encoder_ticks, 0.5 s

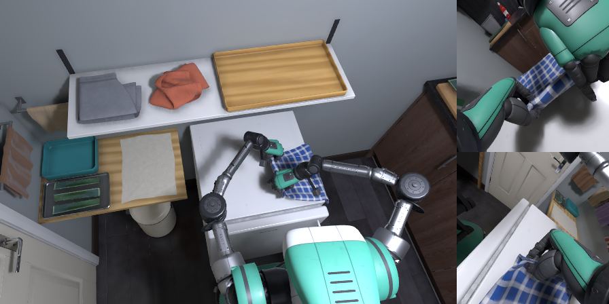R joints -58 135 60 111 127 -43 -44, 432 -49 92, 0 -1 -100, 1 100 -1, 2, tips 14 30 124, 21 46 124, 4 49 124, -12 47 121, -28 90 109. L joints 95 13 -87 57 116 -66 -54, 580 -53 92, 0 0 -100, 3 100 0, 1, tips 15 -34 124, 20 -50 125, 3 -50 125, -12 -47 122, -28 -90 109. Torso joints 231. Base. Camera 4 316 1360, 45 -13 -88, -19 -98 4
1389,3579,2730,3314,3493,1563,1550,2,14,30,124,21,46,124,4,49,124,-12,47,121,-28,90,109,3130,2194,1055,2696,3364,1295,1434,1,15,-34,124,20,-50,125,3,-50,125,-12,-47,122,-28,-90,109,231,0,0,2048

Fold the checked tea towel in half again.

1389,3573,2730,3316,3493,1562,1546,0,16,39,122,20,42,122,4,48,124,-12,47,121,-28,90,109,3131,2189,1053,2692,3363,1295,1436,0,16,-44,121,20,-44,123,4,-48,124,-12,-47,122,-28,-90,109,231,1,92,2047
